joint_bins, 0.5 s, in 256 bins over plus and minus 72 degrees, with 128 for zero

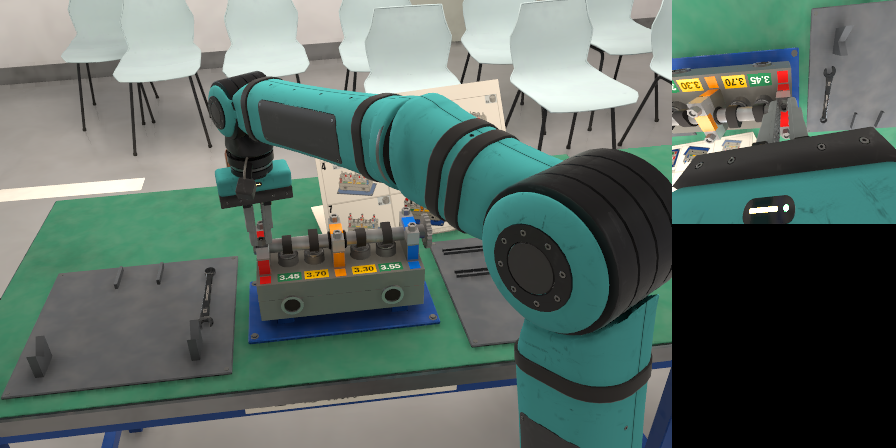R joints -36 3 96 0 80 21, 569 375 959, 0 1 -100, -26 97 1, 12. Camera -269 224 1500, 85 3 -53, 0 -100 -5

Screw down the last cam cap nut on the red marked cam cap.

128 128 128 127 128 234 1
